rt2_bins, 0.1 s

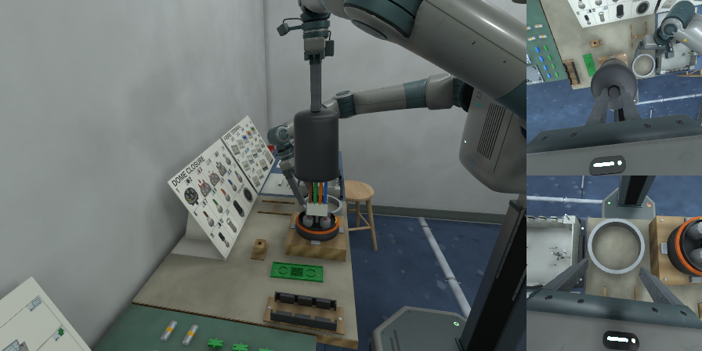R 587 -199 64, -42 6 -91, 14 99 1, 122. L 551 9 453, -4 0 -100, -2 -100 0, 27. Base. Camera 522 797 601, 21 -89 -41, -98 -21 -4

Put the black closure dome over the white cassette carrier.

0 128 128 128 128 128 128 12 128 128 109 128 128 128 227 128 128 128
